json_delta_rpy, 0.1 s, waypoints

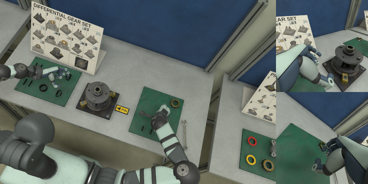R 496 -337 969, 15 10 -98, 93 -35 10, 14, tips 14 21 90, 14 58 91, 5 37 62, -8 34 55. L 455 165 1044, -13 -73 -67, -98 18 0, 39, tips 12 -4 97, 13 -75 98, 6 -36 62, -8 -34 55. Base. Camera 33 -221 2039, 45 2 -89, 31 -94 13

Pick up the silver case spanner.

{"right": {"position": {"x": -1.3, "y": -18.2, "z": -3.3}, "rotation": {"roll": -0.4, "pitch": 1.0, "yaw": -5.3}, "grip": 0.17, "thumb": {"thumb_x": 0.0, "thumb_y": -0.1, "thumb_z": 0.0}, "index": {"index_x": -0.1, "index_y": -0.2, "index_z": 0.1}, "middle": {"middle_x": 0.0, "middle_y": 0.0, "middle_z": 0.1}, "ring": {"ring_x": 0.0, "ring_y": 0.0, "ring_z": -0.1}}, "left": {"position": {"x": 0.6, "y": 0.8, "z": -0.4}, "rotation": {"roll": -0.1, "pitch": -0.1, "yaw": 0.0}, "thumb": {"thumb_x": 0.8, "thumb_y": 0.3, "thumb_z": 0.8}, "index": {"index_x": 0.0, "index_y": 0.5, "index_z": -0.1}, "middle": {"middle_x": 0.0, "middle_y": 0.0, "middle_z": 0.1}, "ring": {"ring_x": 0.0, "ring_y": 0.2, "ring_z": 0.1}}, "base": {"forward": -0.1, "left": 0.2, "turn_left": 0.0}}
